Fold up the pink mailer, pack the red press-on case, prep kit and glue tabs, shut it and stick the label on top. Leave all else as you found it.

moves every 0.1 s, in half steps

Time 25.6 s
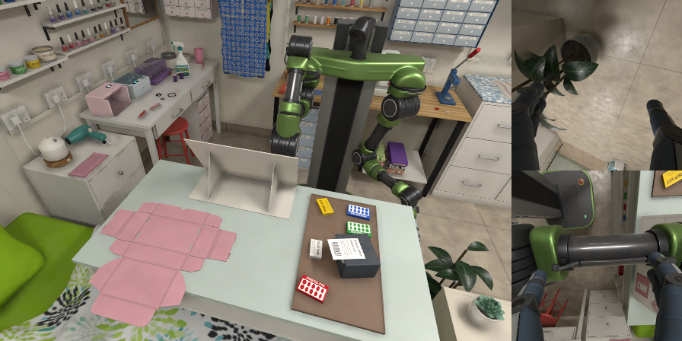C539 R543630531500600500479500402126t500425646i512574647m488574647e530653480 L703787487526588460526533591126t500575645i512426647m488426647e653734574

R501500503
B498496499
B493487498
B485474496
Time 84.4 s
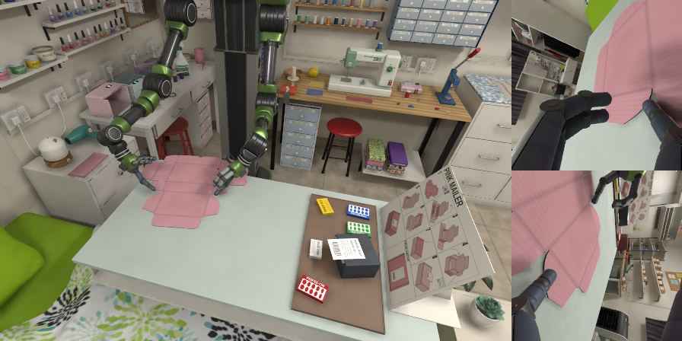C539 R400689467583534456530406484126t500438646i512604628m488604628e388636570 L463692460430531436498589546044t500569645i512508633m488508633e514657574

Lt500500502
Lt500500502
hold
Lt500501500
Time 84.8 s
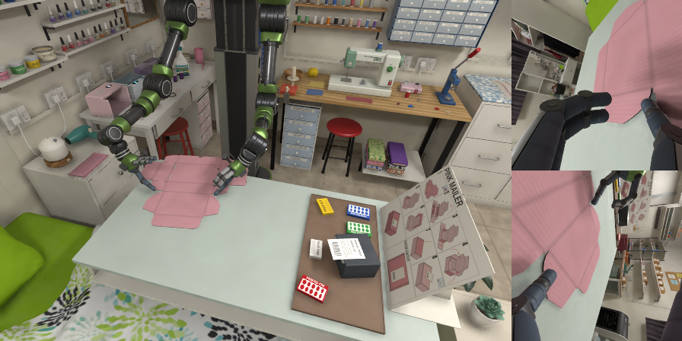C539 R400689467583534456530406484126t500438646i512604628m488604628e388636570 L463692460430532436498589546043t500568647i512508633m488508633e514657574

Lt500501498
Lt500503496
Lt500507494
Lt500506494
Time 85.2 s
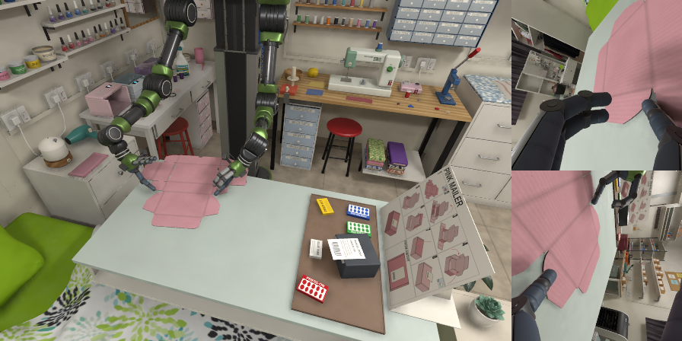C539 R400689467583534456530406484126t500438646i512604628m488604628e388636570 L463692460430532436498589546044t500569645i512508633m488508633e514657574

hold
Lt500503499
Lt500501503
Lt500493507
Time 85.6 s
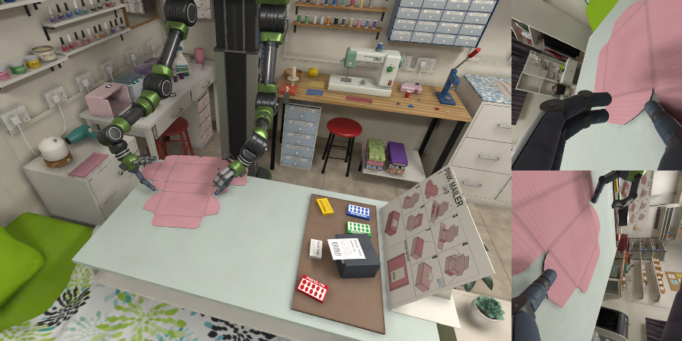C539 R400689467583534456530406484126t500438646i512604628m488604628e388636570 L463692460430531436498589546045t500570643i512508633m488508633e514657574

Lt500492506
Lt500492506
Lt500499501
Lt500504498
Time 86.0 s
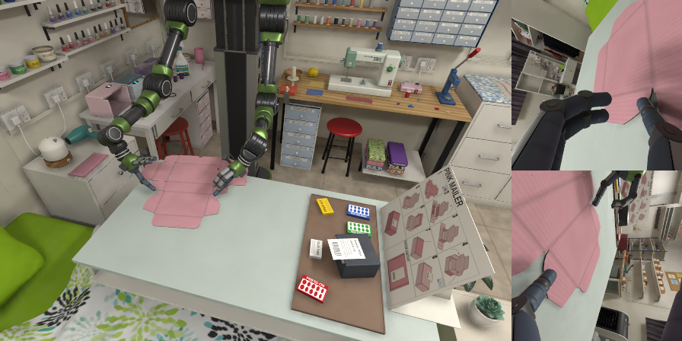C539 R400689467583534456530406484126t500438646i512604628m488604628e388636570 L463692460430532436498589546038t500563650i512508633m488508633e514657574

R501498503 Lt500505496
hold
hold
R501508503
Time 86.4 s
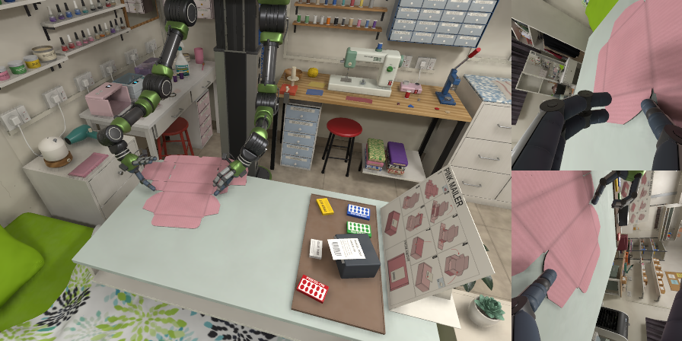C539 R400689467583534456530406484126t500438646i512604628m488604628e388636570 L463692460430532436498589546043t500568646i512508633m488508633e514657574

R501516504
R500524506
R500524506
R501516504
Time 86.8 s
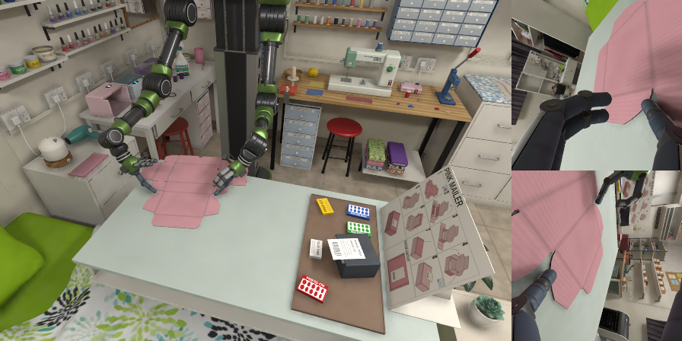C539 R400693468583534456530406485126t500438646i512604628m488604628e388635569 L463692460430532436498589546043t500568646i512508633m488508633e514657574

hold
Rt500498499
Rt500496499
Rt500494498
Rt500492498
R503502509500502500500t500490497 L502498501
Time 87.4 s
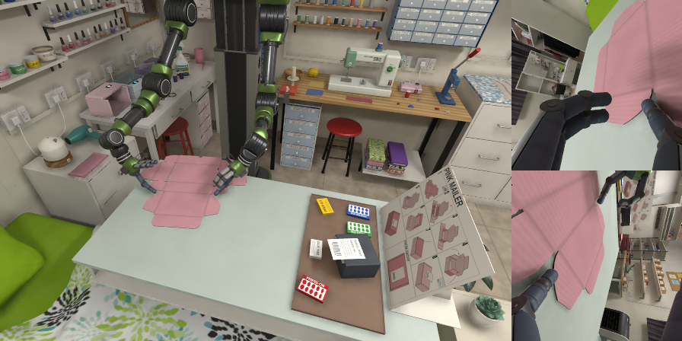C539 R400694468583534456530406484126t500440646i512604628m488604628e387635568 L463692460430531436498589546043t500568646i512508633m488508633e514657574

R507502523500508500500t500489497 L508498501
R509504537500512500500t500488497 L513498498
R512504548501516498500t500488497 L515498499
R511504550501516498500t500488498 L515498499
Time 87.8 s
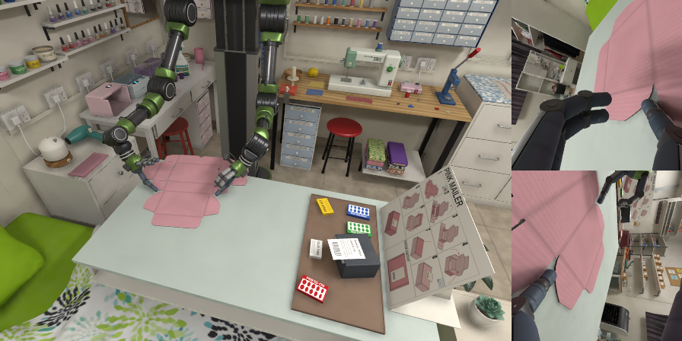C539 R401693471580534450529406483126t500438645i512604628m488604628e390643577 L465692460430531436498589546043t500568646i512508633m488508633e515657574

R511504550503516499500t500488498 L516498497
R512506548503516499500t500489498 L516500497
R512508548503516499500t500490497 L516500497
R513508540503514499500t500491497 L511500499
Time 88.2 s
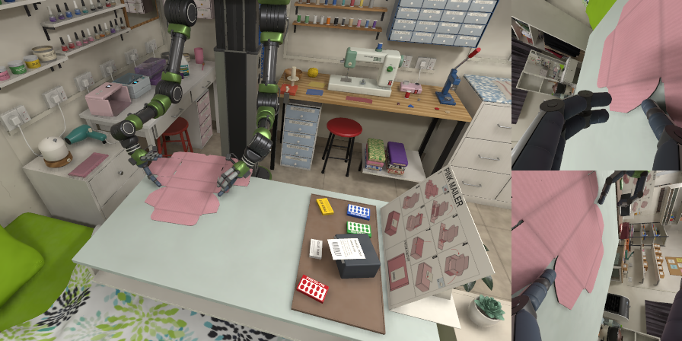C539 R403693478575534443528406481126t500437646i512604628m488604628e395652588 L468692459430531436498589546043t500568646i512508633m488508633e515657573

R508506528t500492496 L506498500
Rt500492495
hold
hold
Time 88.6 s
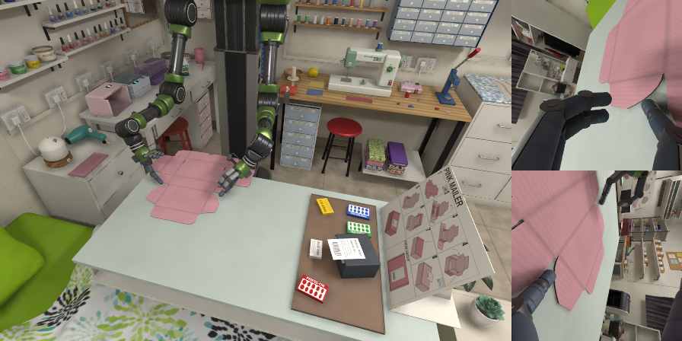C539 R403693481573534440527406479126t500438644i512604628m488604628e396654593 L468692459430531436498589546043t500568646i512508633m488508633e516657573

R501504504t500492498
Rt500493500
R496504499t500495502 L497498495
R492504491t500498503 L493498489
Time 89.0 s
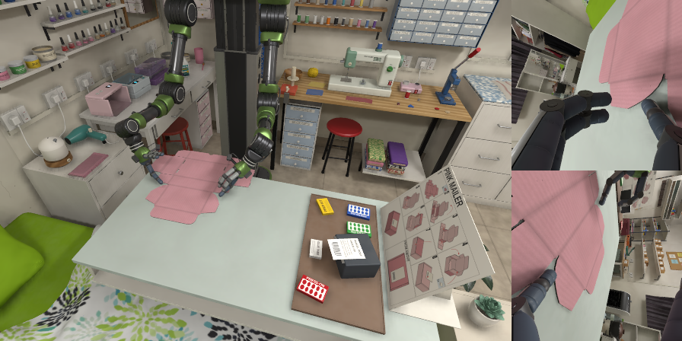C539 R403693481573534441527406479126t500439646i512604628m488604628e396654592 L468692459430531436498589546043t500568646i512508633m488508633e516657573

R488504484t500498503 L489498482
R488502479t500495501 L488498479
R488502479t500493498 L488498479
R489500482t500490495 L488498484
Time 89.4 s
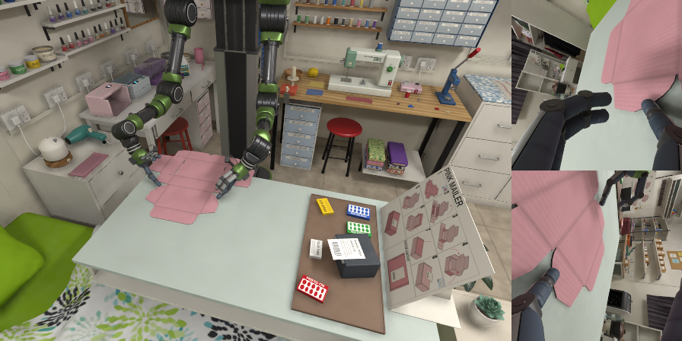C539 R401694478573534441526406478126t500441648i512604628m488604628e395652589 L466692455430531436498589546043t500568646i512508633m488508633e515655569

R492500487t500492494 L491498489t500501500
Rt500493493
Rt500493493
Rt500492495
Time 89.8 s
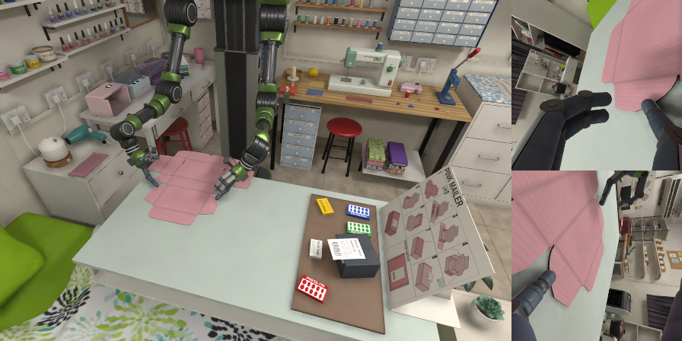C539 R400694476573534441526406479126t500438642i512604628m488604628e394651587 L465692454430532436498589546043t500568646i512508633m488508633e514654567

Rt500492498 Lt500501499
Rt500497503 Lt500502499
R499502504t500507507
L499496504t500502499
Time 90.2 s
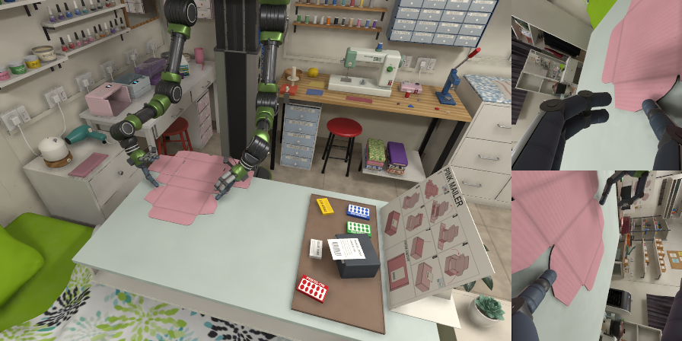C539 R400694476573534441526406478126t500440646i512604628m488604628e394651587 L465692454430532436498589546044t500569645i512508633m488508633e514654567

R498500506497496497500t500508506 L498484512501498503500t500501499
R494494511494494494500t500503504 L497472529505498506500
R491490516492492491500t500498500 L496474564513500512500t500499501
R490490520492490491500t500495497 L494484603524500518500t500499501
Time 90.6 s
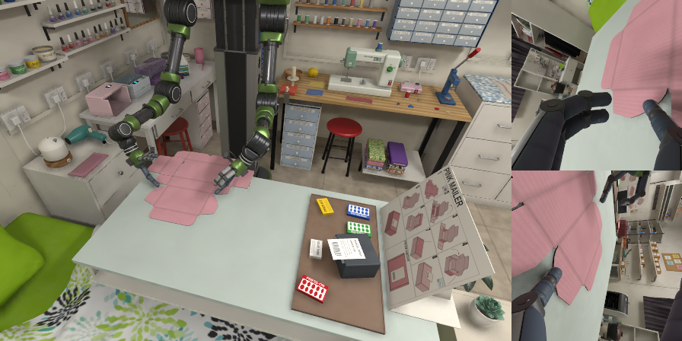C539 R399693478576530442524405482126t500443649i512604628m488604628e393651587 L465689460429532437494587550044t500569645i512508633m488508633e515656571

R490490520493490489500t500494496 L493500634532500525500
R490490518492490491500t500496497 L493508649536500526500
R494494513 L493512655535502528500
R498496506497496497500 L492512657535502528500
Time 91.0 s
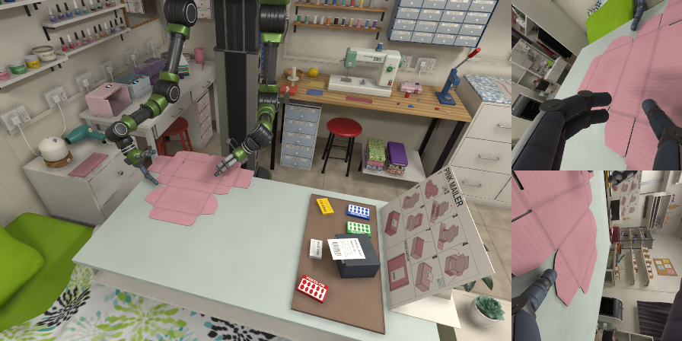C539 R398692480580524445520403487126t500438646i512604628m488604628e391651588 L463690485425533443482573566044t500569645i512508633m488508633e517662589

L491514659535502528500
L493514655535500528500
L494516637530500524500
L498520613523500520500
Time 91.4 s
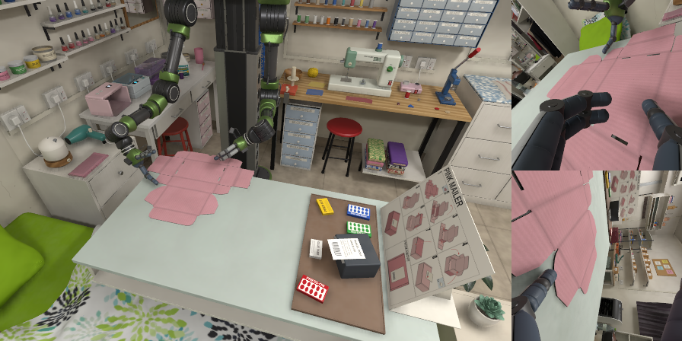C539 R398692480581523446520403487126t500438646i512604628m488604628e391650587 L462693511420532449472555579044t500569645i512508633m488508633e519665609

L501526576515502513500
L502532547
L503534524
L502536513
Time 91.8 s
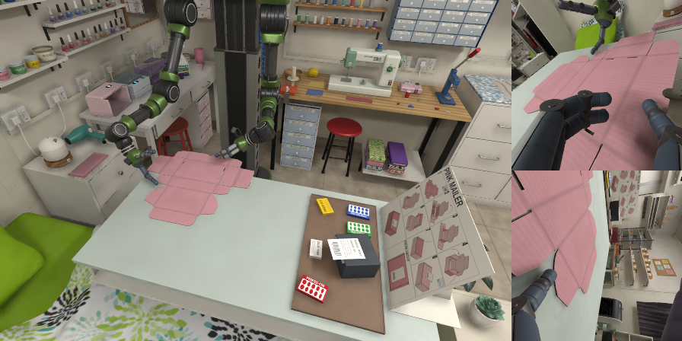C539 R398692480580523445520403487126t500438646i512604628m488604628e391650587 L462698519418531451470550582044t500569645i512508633m488508633e520665617

L502538507
L501536503
L500526500
hold
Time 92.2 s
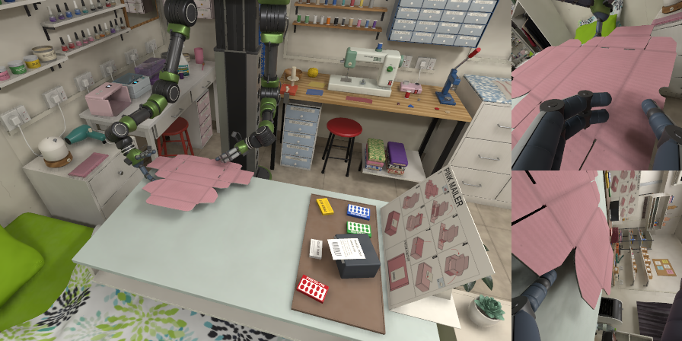C539 R398692480580524445520403487126t500438646i512604628m488604628e391650587 L462704519418531451470550582043t500568646i512508633m488508633e519665617

hold
hold
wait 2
R520498496495500494500
R539500489493498489500
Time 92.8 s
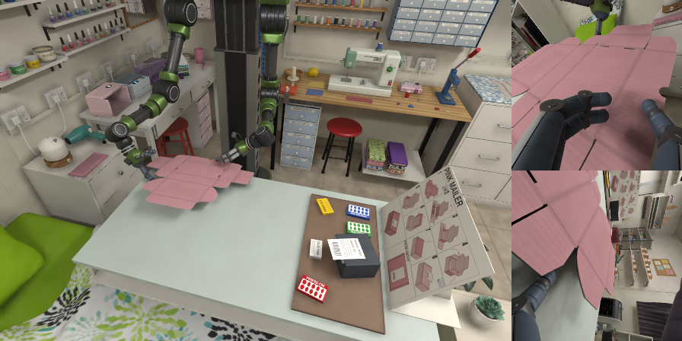C539 R398692480581523445519403488126t500438646i512604628m488604628e391650587 L462704519418531451470550582044t500569646i512508633m488508633e519665617

R555500486490496484500 L501500503
R560500483489496482500
R560500483487496481500
R555498486489496482500
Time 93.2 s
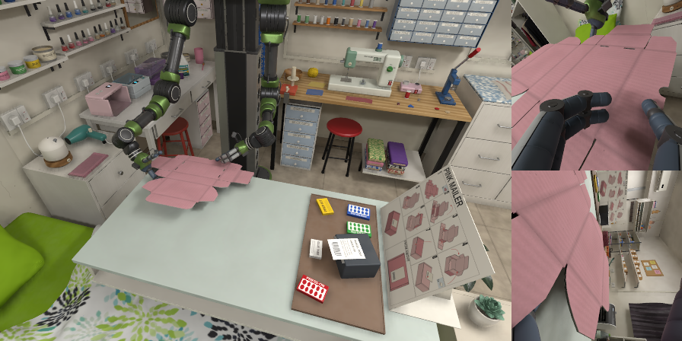C539 R408692477584511446509401494126t500438646i512604628m488604628e393650585 L462704519418531451470550582043t500569646i512508633m488508633e520665617

R538492493490496484500
R516486501492496487500t500500499 L500496500
R502482507493494489500 L500484500
R497480510493494489500 L500470500
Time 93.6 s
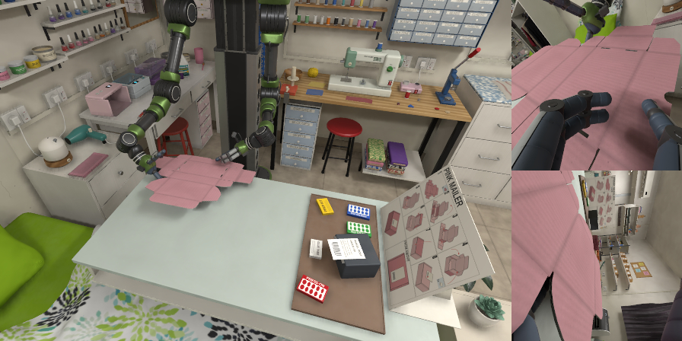C539 R412690477586501448501400499126t500438645i512604628m488604628e393649584 L462703519418531451470550582043t500569646i512508633m488508633e519665617

L498462499500498500500
R499492504t500500501 L495460494504494501500
L490462486508484507500
Rt500500502 L486468479513472511500
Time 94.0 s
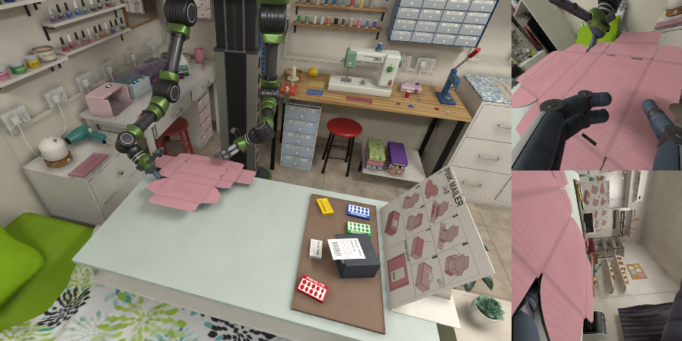C539 R412688477586497450498400502126t500438645i512604628m488604628e392648583 L461697518420531449467548581044t500569646i512508633m488508633e520665618

L479478472518464516500
Rt500501501 L474490469519458521500
L471502466517452524500
Rt500502499 L469510465516450528500
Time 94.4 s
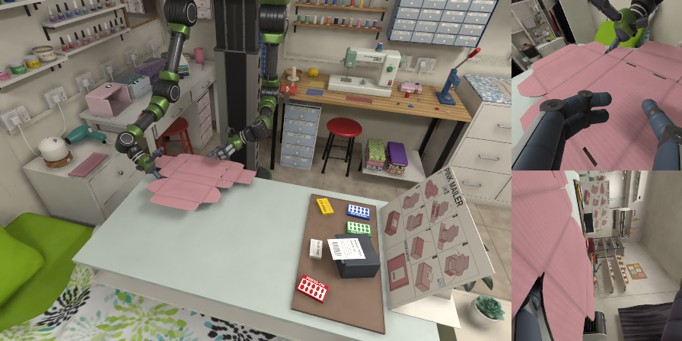C539 R412688477587497450498400502126t500438647i512604628m488604628e392648583 L457695512430529434444534575043t500569646i512508633m488508633e521665620

Rt500502498 L470514463516450528500
Rt500501496 L472518464516452528500
Rt500500496 L476522469514460523500
Rt500498498 L482526477510472516500
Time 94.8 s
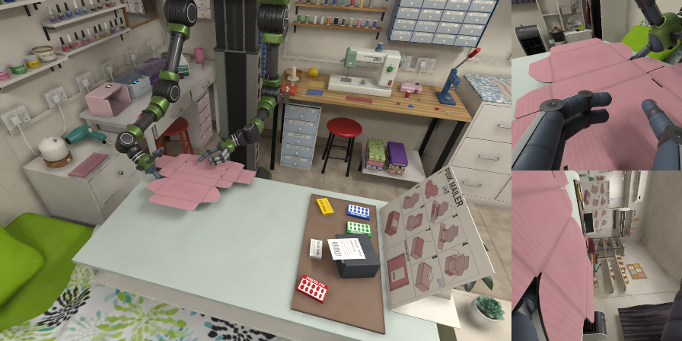C539 R412688477586497450498400501126t500440643i512604628m488604628e392648583 L452697505447526420420517558043t500569646i512508633m488508633e522665621

Rt500497501 L490530486504484508500
Rt500498504 L494532492
Rt500505506 L500534494
Rt500507506 L499532496
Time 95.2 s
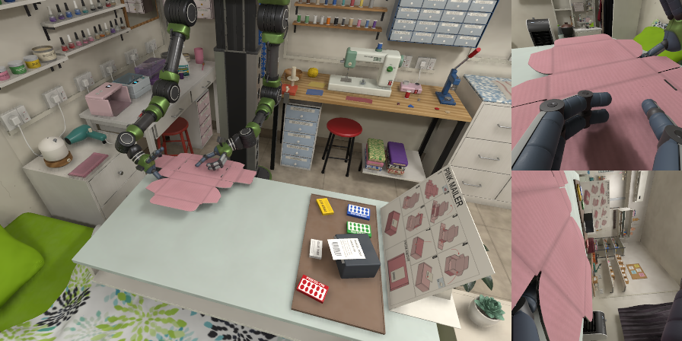C539 R412689477586497450498400501126t500437646i512604628m488604628e392648583 L451703502452526416416513553043t500569646i512508633m488508633e522665618

L501522498
Rt500503501 L500514500
Rt500499497
Rt500492494 Lt500499500
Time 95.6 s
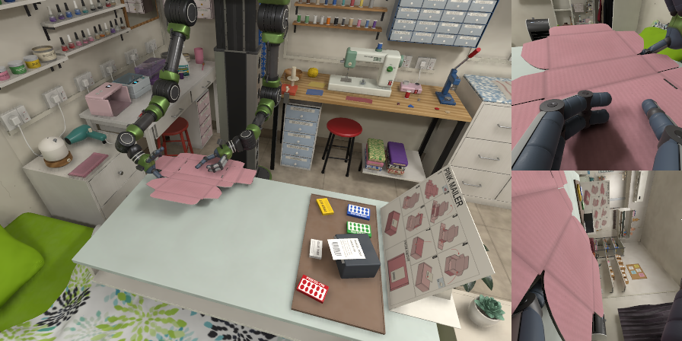C539 R412689477587497450498400502126t500441648i512604628m488604628e392648583 L451705502451525417416512553044t500569645i512508633m488508633e521665617

Rt500493493
Rt500493493 Lm500500501
R497496501t500499495 L500508500501500498500t500498501
R494498498500502500500t500504500 L499508496501502498500
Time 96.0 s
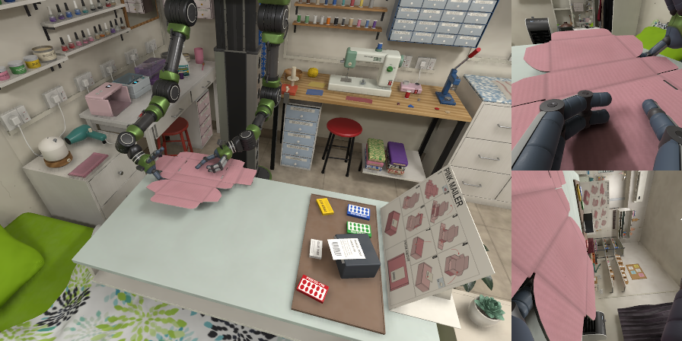C539 R412688477587497450498400502126t500431640i512604628m488604628e392648583 L451705502451526417416512553044t500569645i512508633m488508632e521665617

R493498496t500512506 L497506491
R491498495500504500500t500507507 L496506486499504497500
R490498493502506501500t500507507 L497508484499504497500
R492498493502506501500t500508506 L497510484499506497500
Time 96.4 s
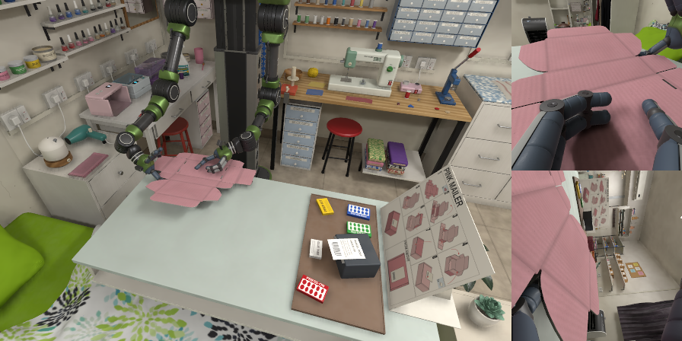C539 R411689476585497448497400502126t500437645i512604628m488604628e392648583 L450705500449526418417512555043t500569645i512508633m488510631e520665615

R494498494t500509505 L496508486
Rt500509503
Rt500505500 L499510497
Rt500498496
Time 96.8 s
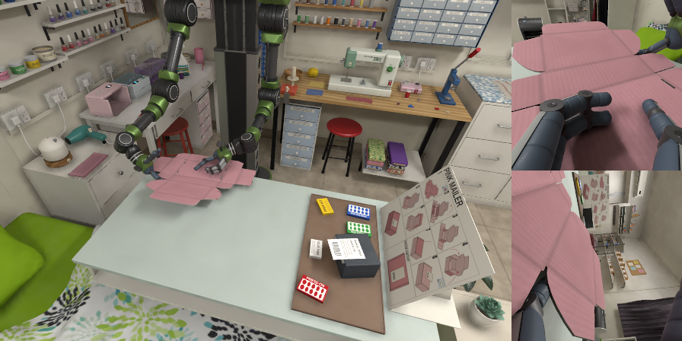C539 R410689475585497447498400501126t500443649i512604628m488604628e391647582 L450705498447526419419511557043t500569645i512508633m488511630e519665612

Rt500492494
Rt500493493
Rt500494493
Rt500498496 L500512500501500496500
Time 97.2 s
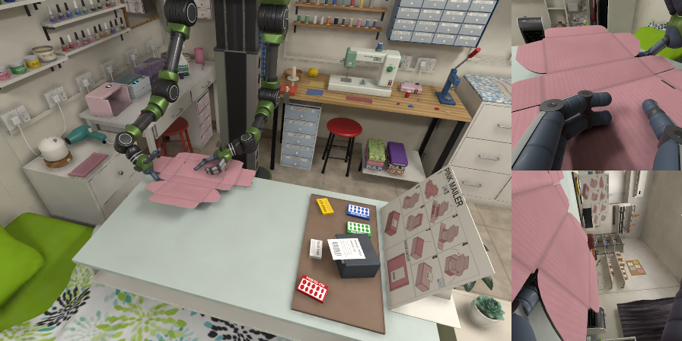C539 R410688475585497447497400502126t500433641i512604628m488604628e391647582 L449705498447526419419511557043t500569645i512508633m488511631e519665612

Rt500504501 L500518500504500495500
Rt500509507 L500522500506498495500
Rt500507507 L502526501508498494500
Rt500507507 L502524501t500499500m500495504
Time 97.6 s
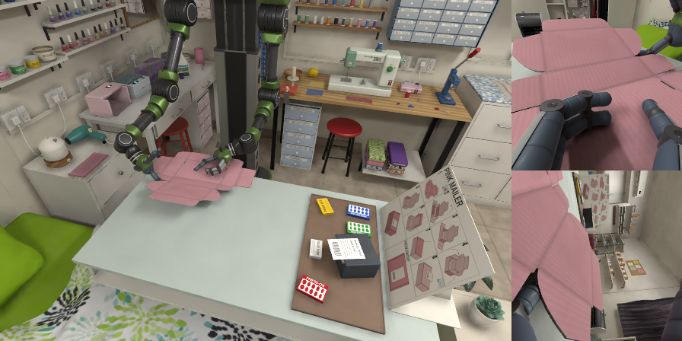C539 R409689475585497447498400502126t500434644i512604628m488604628e391647583 L449706498447529420419510557043t500569646i512508633m488511630e519665611

Rt500508506 Lm500493506
Rt500513506 Lt500498500m500491508
Rt500516504 Lm500490508
Rt500514500
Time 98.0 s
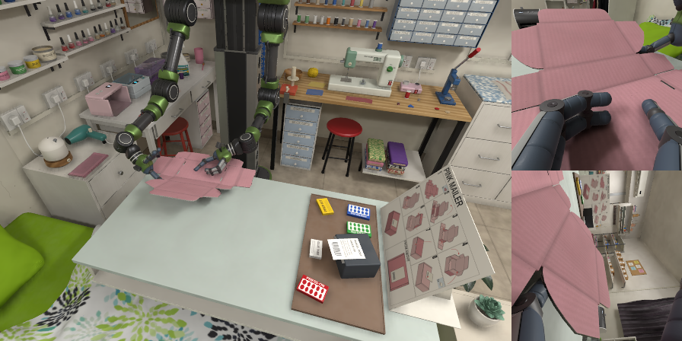C539 R409689476585497447498400501126t500441649i512604628m488604628e391647583 L449706498447530421419509557042t500568645i512508633m488510630e519665611

Rt500506498 Lt500498501m500489509
Rt500503498
Rt500503499
Rt500505500
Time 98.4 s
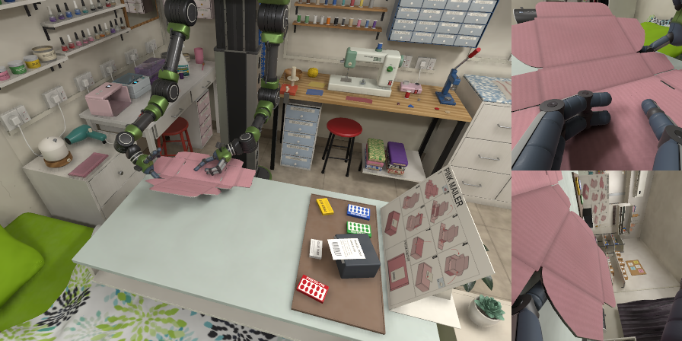C539 R410688475585497447497400502126t500446647i512604628m488604628e391647582 L449706498447530421419509557042t500568646i512508633m488510630e519665611

R503494503497496497500
R512482510492482487500
R519468519488468477500
R518458529489464475500
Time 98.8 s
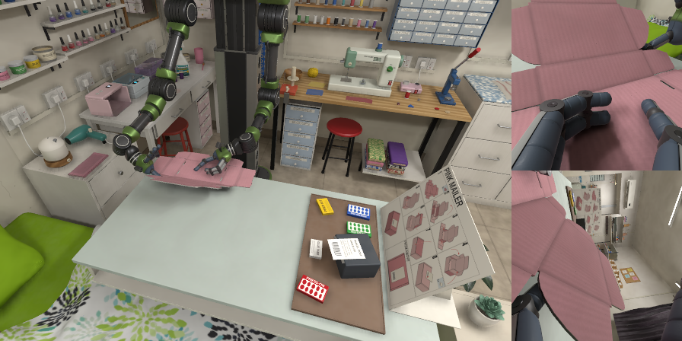C539 R412685478590487457489401506126t500447647i512604628m488604628e389644578 L449706498447530421419509557042t500568646i512508633m488510631e519665611

R514452536492464481500
R509454545495464488500
R510458549498464493500
R512466554501464498500
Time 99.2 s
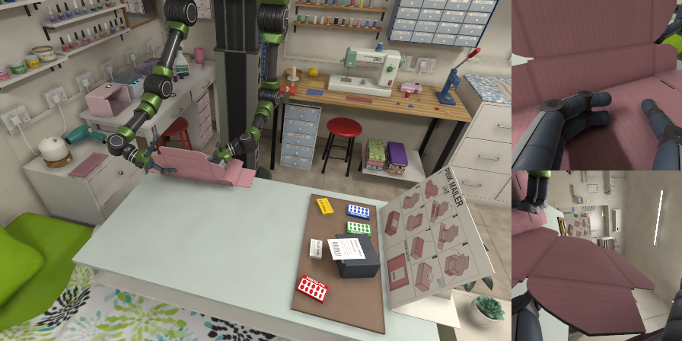C539 R413677486595480477481402506126t500447647i512604628m488604628e387639573 L449706498447530421419509557042t500568646i512508633m488510630e519665611

R515476557500468500500
R518486562502476501500
R522494564503484505500
R524502562503490518500
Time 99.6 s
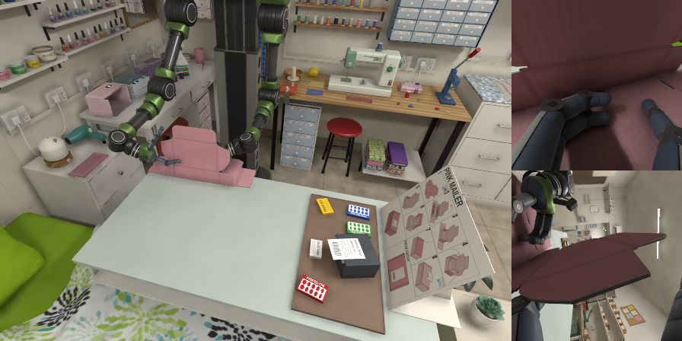C539 R416675496598482490482402503126t500449647i512604628m488604628e389643578 L449706498447530421419509557042t500568646i512508633m488510631e519665611

R527508559504494527500
R528516557504496528500
R525524552503496524500
R519530546
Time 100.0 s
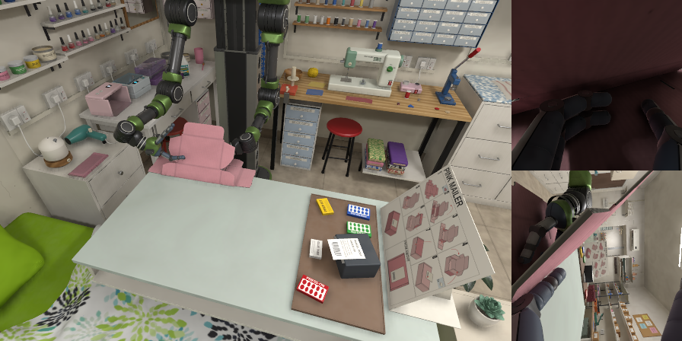C539 R420678506600498493498400501126t500450648i512604628m488604628e394652590 L449706498447530421419509557042t500568646i512508633m488510631e519665611

R514528536502498507500
R510522522
R503510505503500497500 Lt500501500m500498505
R493488477503502490500 Lt500503499i500498502m500496506
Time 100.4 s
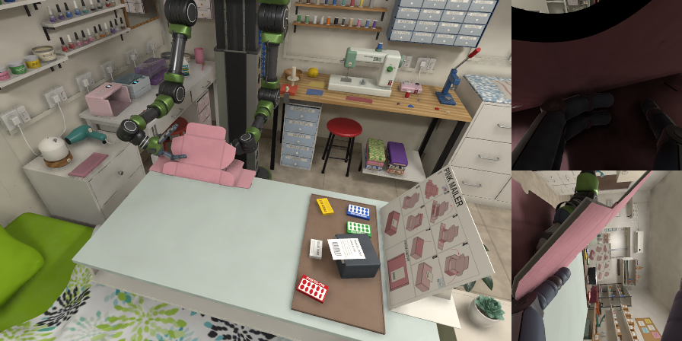C539 R421680509600500493500400502126t500456648i512604628m488604628e396654593 L449706498447529420418509557041t500568646i512510632m488510630e519665611

R482474450504504482500 Lt500504499i500496503
R473468426501504471500 Li500496503m500494507
R467478418498506466500 L499522502499500496500i500499500m500492508
R468492414498514472500 L499518502t500501500i500501499m500489509
